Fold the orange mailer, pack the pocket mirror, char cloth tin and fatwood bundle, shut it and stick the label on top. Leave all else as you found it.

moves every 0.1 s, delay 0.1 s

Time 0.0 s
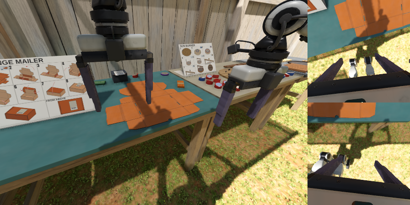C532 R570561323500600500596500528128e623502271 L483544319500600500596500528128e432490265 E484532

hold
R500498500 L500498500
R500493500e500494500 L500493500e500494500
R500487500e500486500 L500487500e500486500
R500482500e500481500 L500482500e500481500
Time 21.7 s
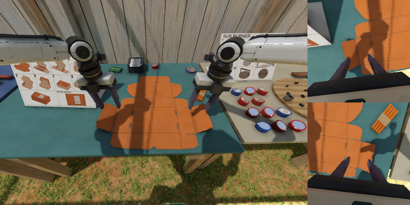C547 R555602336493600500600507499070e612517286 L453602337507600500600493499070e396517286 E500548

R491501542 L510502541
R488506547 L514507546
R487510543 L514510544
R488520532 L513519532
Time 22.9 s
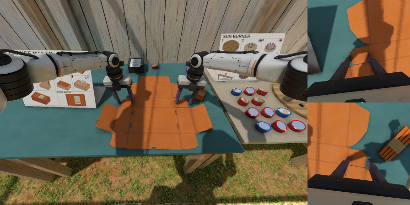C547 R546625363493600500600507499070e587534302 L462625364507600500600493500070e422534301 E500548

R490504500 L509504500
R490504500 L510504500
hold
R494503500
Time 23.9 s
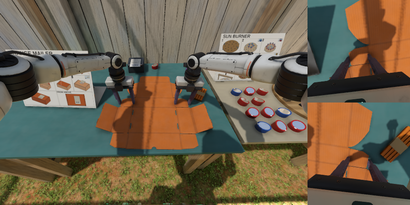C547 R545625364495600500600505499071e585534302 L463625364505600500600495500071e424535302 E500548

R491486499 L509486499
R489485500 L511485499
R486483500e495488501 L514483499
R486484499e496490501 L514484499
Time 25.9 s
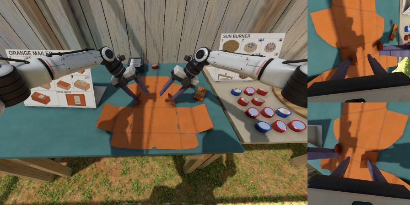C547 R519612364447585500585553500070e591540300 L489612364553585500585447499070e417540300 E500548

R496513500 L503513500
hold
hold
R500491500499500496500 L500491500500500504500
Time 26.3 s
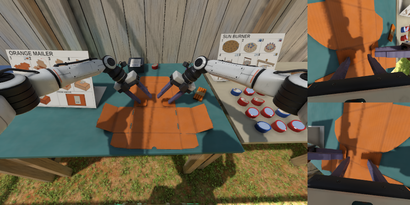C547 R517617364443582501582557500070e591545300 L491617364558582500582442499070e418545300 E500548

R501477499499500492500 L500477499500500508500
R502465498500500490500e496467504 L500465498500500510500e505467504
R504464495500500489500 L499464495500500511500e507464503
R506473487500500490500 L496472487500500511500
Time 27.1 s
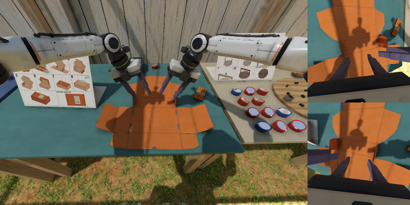C548 R522601353467594500594534499070e594524298 L487601353534594501594466499070e414524298 E500548

R532511444499500489500e528483480 L467511445500500512500
R535515445498500490500e526488480 L464515446499501511500
R535517447499499490500e524493481 L463517448499501509500
R531520453499499492500e520498484 L468520454499500508500
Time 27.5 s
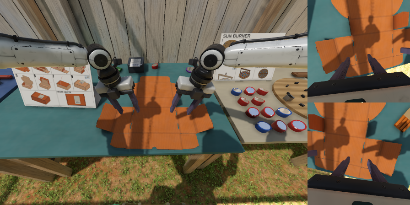C547 R535605329483599501599517499070e607516289 L474605329517599501599483499070e402517290 E500548

R525522460499500494500 L475522460499500507500
R515525471499500496500 L484525471
R507527480 L492527480499500502500e499508501
R502525488499500499500 L497525488
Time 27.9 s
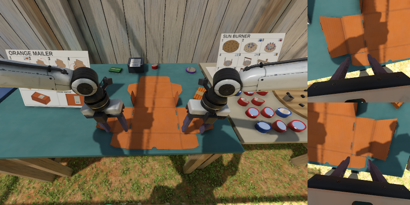C547 R546615312492600501600508500070e614517284 L463615312508600501600492499070e394518284 E500548

R501520494 L500520494
R500517497 L500517497e502514504
R499514499e500515503 L501514499e498517502
R495508500e498513504 L505508500e503512504
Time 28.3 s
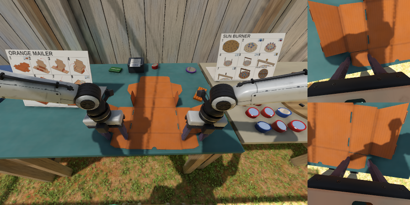C547 R547624308493600500600507499070e614522285 L462624308507600500600493500070e395522286 E500548

R491504500e494507506 L510504500e505505505
R490504500 L510504500
hold
hold
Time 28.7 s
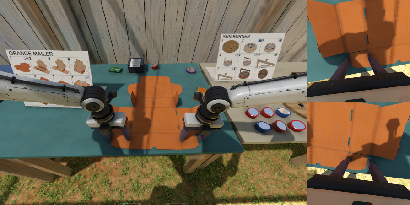C547 R546625308496600500600504499072e612525287 L463625309504600500600496500071e396524288 E500548

hold
R494500500 L506500500
R494497501 L506497500
R494493501 L506493500
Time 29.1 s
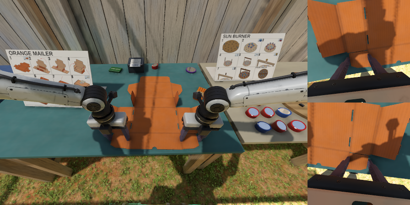C547 R545625308496600500600504499071e612524288 L463625308504600500600496500071e397524288 E500548

R493489500 L507489500
R491486500 L509486501
R489484501 L511484501
R486482501 L514483500
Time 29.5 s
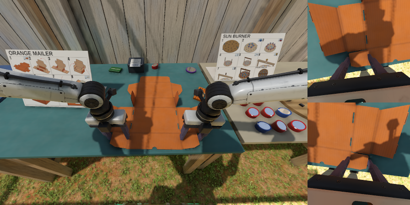C547 R544621308496600500600504499072e613523287 L464621308505600500600495500072e396523287 E500548

R486484501 L514484500
R496496500500499505500 L504496500500501495500
R508509500500500507500 L492509500500501493500
R512518500500500507500 L488518501500500493500
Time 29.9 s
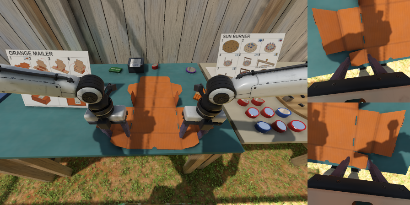C547 R543617308493600500600507500070e613521286 L465617308507600500600493499070e396520286 E500548

R509519500500500506500 L492519500500500494500e485511489
R498510501500500504500e504505497 L502510500500500495500e496504497
R488497501500500503500e497497503 L512497501500500496500
R484486500501500505500e499494500 L516486500500500496500
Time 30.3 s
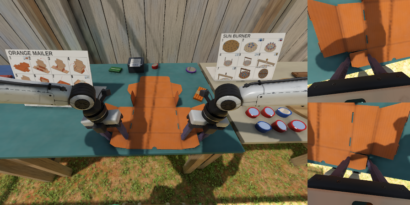C547 R545622308486599500599514499070e619526282 L463622308515599500599485499071e390525282 E500548

R480479500501500508500 L520479500500500493500
R470474500500500513500 L530474500500500487500
R461475500500499517500 L539475499500500482500
R462483501500500518500 L537482499500500482500
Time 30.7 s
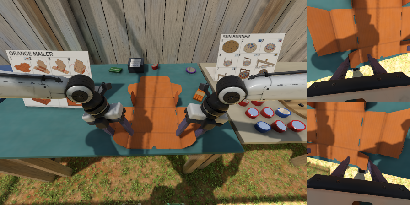C547 R537613308475597500597525499070e619523281 L472613309526597500597474500070e390523282 E500548

R461490500500500520500 L539490499500500481500
R465504500500500519500 L536504499500500481500
R471516501501500517500 L530516500500500483500
R481522501501500512500e499518502 L519522500500500488500
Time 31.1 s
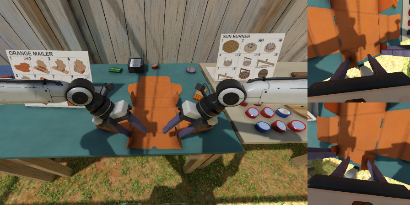C547 R521612308450587500587550500070e621529280 L488612308550586500586450500070e388529281 E500548

R491521500500500506500e498512503 L510521500500500494500
R497513499 L503513500e502507502
L500505500500500499500e501499501
R499504499 L500504500e501498501
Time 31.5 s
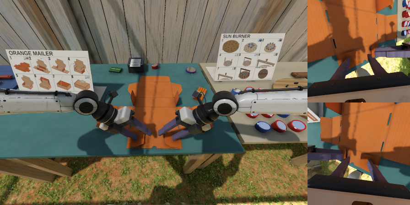C547 R517618309443582501582557500070e620535281 L491618309557582500582443499070e388536282 E500548

Le501501501
hold
R500501499499500500531 L500502500499500501500
R501490499499500496500 L499491500500500505500
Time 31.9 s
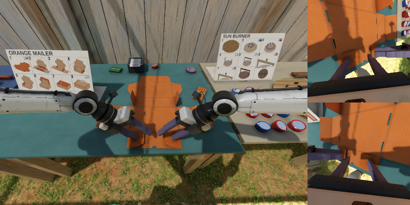C547 R517617309443582501582557500070e620534282 L491617309557582500582443499070e388534282 E500548

R502477499500500491500 L498477500500500509500
R502465500501499488500 L497465501501502512500
R503463500501496486500 L496463502502504513500
R506473499502491488500 L496473506503509511500
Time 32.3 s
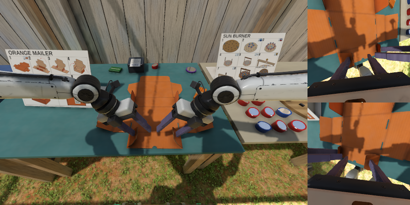C547 R518606308456590500590544501096e617527284 L490606309545590500590455497070e392526284 E500548

R508484499504484491500 L496485510505516507500
R510493499505476492500e491490505 L496495516508525505500
R511499498507469492500e490492506 L495501520510532504500
R513501498508465491500 L495503522510535503500
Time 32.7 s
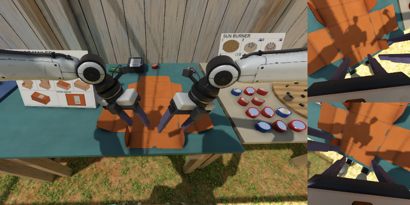C547 R521600308468595497592532524101e612519286 L489601313535594498590466473070e397521287 E500548

R514501498508464491500 L494503523511536503500
R514500499508465492500 L494503524512536503500e511504508
R513500500508465492500 L494502524512536503500e511501507
R513500500508464491500 L495502524511536503500e511502507
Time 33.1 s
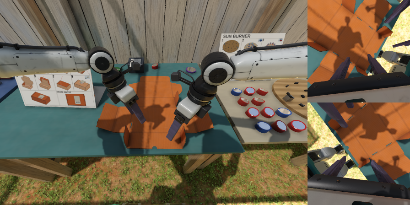C547 R528601307484599496564513576101e609518288 L486602324528596496558480421070e401524291 E500548

R513500500508465491500 L495503524511535503500e511504507
R512500501508468492500 L496507521511531503500e511505507
R510503501507472494500 L498512517509526503500e509508506
R508511501504479495500 L502524512506518502500e509512506
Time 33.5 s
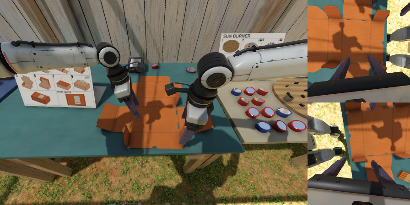C547 R533601307497600504518497598101e607515289 L484604334522597498514495401070e406525294 E500548

R505519501503487496500 L505534508504511501500e511515507
R502525501502494498500 L506538503e510517506
R501525501500498500500 L506535501
R500516500 L504527500
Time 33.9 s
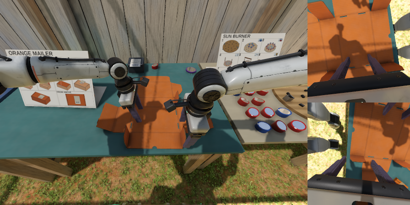C547 R535608307500600507501493600101e605518291 L486617336521598499499500400070e411532297 E500548

R500505500 L502518500
L501515500
L500515500
R500501501500500500500 L500516500
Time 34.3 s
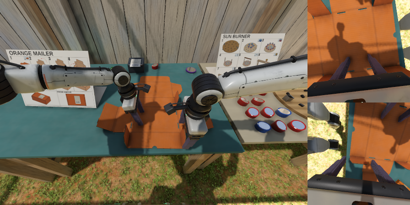C547 R535612308500600507501493600101e605520292 L487625337521598500499500400070e413536299 E500548

hold
hold
hold
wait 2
R500501503
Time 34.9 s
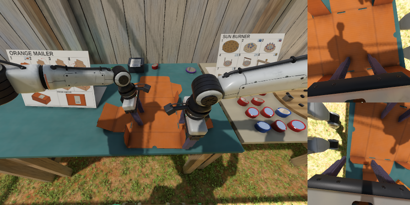C547 R535612308500600507501493600101e605520292 L487625337520598500499500400070e413536299 E500548

R500501504
hold
hold
R500498511
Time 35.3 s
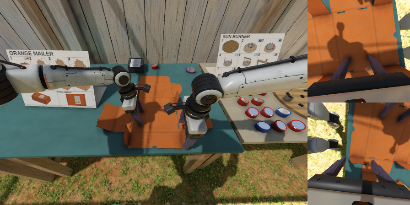C547 R535612309500600507501493600101e605520292 L487625337520598500499500400070e413536299 E500548

R501495520e496495501
R501490523
R500486524
R501485530
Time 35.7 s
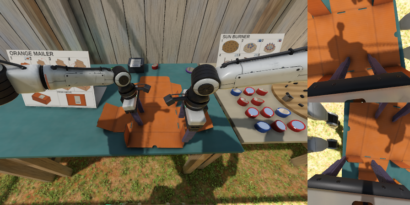C547 R535608315500600506501494600101e604519293 L487625338520598500500500400070e413537299 E500548

R501489534 L500516499
R501494537
R501500538
R501506536
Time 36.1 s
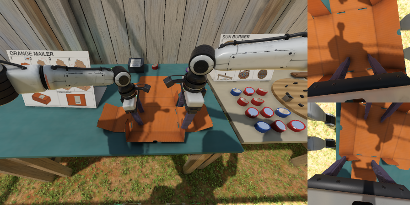C547 R535602327500600504501496600101e602518294 L487625338521598500500500400070e413537299 E500548

R502508529e492503505
R501500507e501495498
R500491486
R494487477
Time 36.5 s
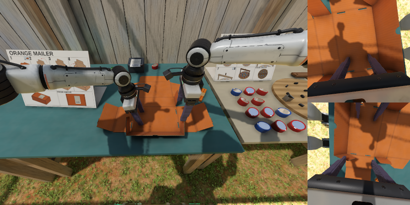C547 R535601333500600505501495600101e599518295 L487624338521598500500500400070e413536299 E500548

R486491474
R472502470
R462512468e472498513
R463519471e469500514
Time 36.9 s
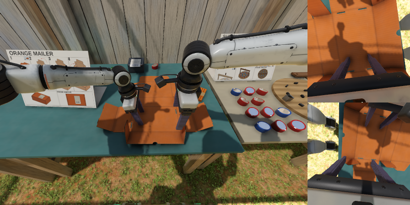C547 R526599320500600508501492600101e598515295 L487624338520598500500500400070e413536299 E500548

R471523477
R483532485
R492540492
R498540496
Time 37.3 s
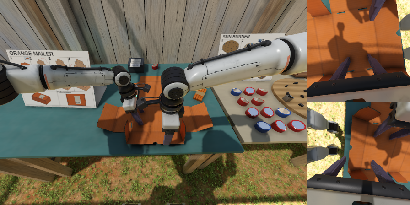C547 R516611310501600507501493600101e586517300 L487625338521598500500500400070e413536299 E500548

R500532499
R500516505
R500500512e498498500
R500488515e502490498
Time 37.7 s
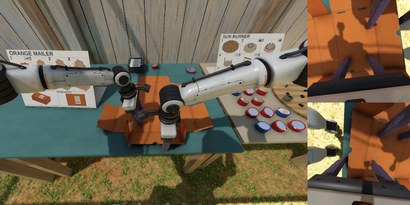C547 R515622311500600507501493600101e584525302 L487625338520598500500500400070e413536299 E500548

R500482516499500500500
R500482518496500500500
R501486520494500500500
R501493515496500500500
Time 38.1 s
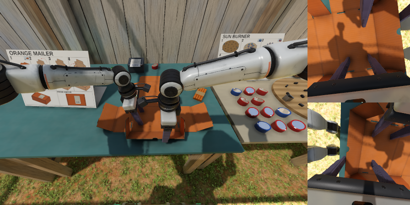C547 R515614317500600502500498600101e584522302 L487624338521598500500500400070e413536299 E500548

hold
hold
R500501504501501500460
R500500503501501500460
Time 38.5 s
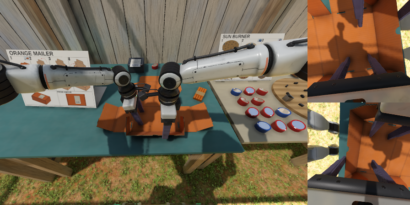C547 R515613318500600500500500600101e584522302 L487624338521598500500500400070e413536299 E500548

R500499502501500500460
R500498501
R501498502500500500460
R501500503500501500460
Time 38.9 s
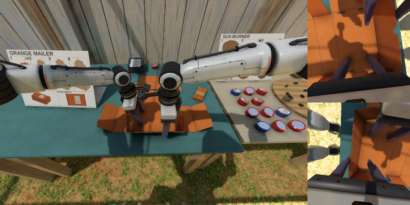C547 R515612317500600500500500600061e585521302 L487624338521598500500500400070e413536299 E500548

R501501503501501500460
R501502502501500500467
R501507502
R501512501
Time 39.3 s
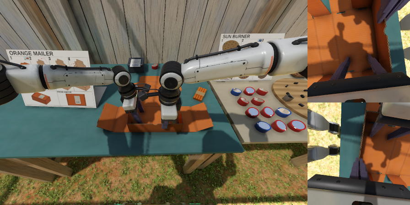C547 R515611317500600501500499600003e585521302 L487624338521598500500500400070e413536299 E500548

R501513501
hold
hold
L500502500500500500518
L501488502e499491500
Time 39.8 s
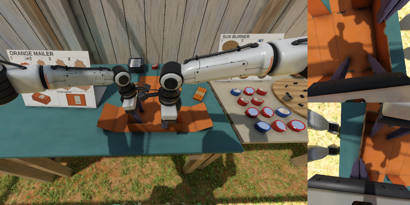C547 R515611318500600502500498600003e585521302 L487625338520598500500500400070e413537299 E500548

R501513500e497504502 L501479513501499502500e505486502
L499479526502499504500e514487505
L496489544503500508500e530493510
L493497557503500511500e545501513
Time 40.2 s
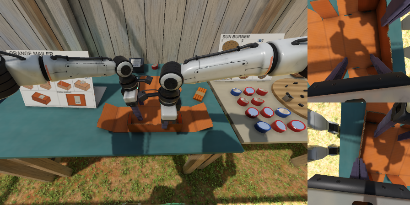C547 R515611317500600501500499600003e585521302 L487617345516599502501502400088e416532300 E500548

L492500555503499511500e547503510
L490501544503499509500
L480501528503500505500
L472501514502500502500
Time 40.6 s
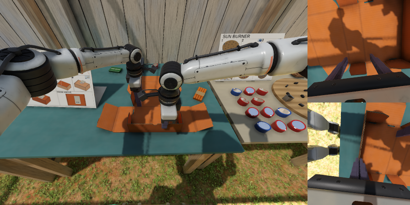C547 R515611317500600501500499600003e585521301 L482616366502600506501506400088e435534304 E500548

L474501503
L484501496
L492499490500500501500
L497495485498500501500
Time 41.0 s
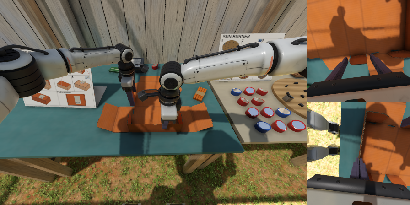C547 R515611317500600501500499600003e585521301 L473616366501600507501507400088e429533303 E500548

L499490483497500500500
L500486480495500500500e491488497
L501486475494500500500e492486497
L501487470494500500500
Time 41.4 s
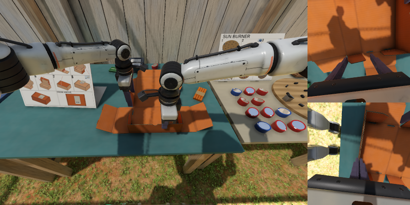C547 R515611317500600501498499600003e585521301 L473610359500600505501505400089e423529302 E500548

L500492466494500500500
L500498464493500500500
L500504465492500500500
L500508467491500500500
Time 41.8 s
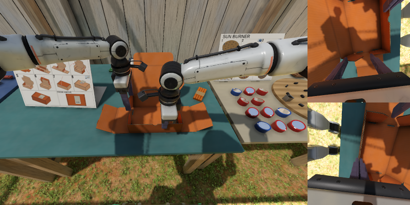C547 R515611317500600501498499600003e585521301 L473605346501600501501501400089e416524299 E500548

L500513472492500500500
L500515479e497502499
L499515488497500500500e499502500
L499514496500500500500
